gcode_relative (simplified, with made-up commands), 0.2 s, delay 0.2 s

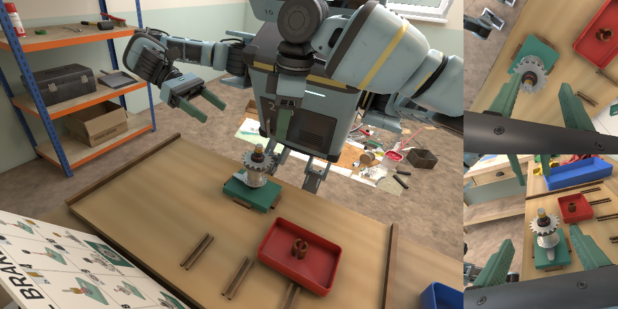R 416 -126 219, -2 94 -34, 100 2 1, 74. L 413 56 236, -1 0 -100, 93 36 -1, 50. Base. Camera 874 200 495, -70 -40 -59, -53 84 6

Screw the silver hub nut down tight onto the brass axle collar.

T2 G91 G1 X0.4 Y12.3 Z6.0 A0.3 B-0.1 C2.3 S50.4
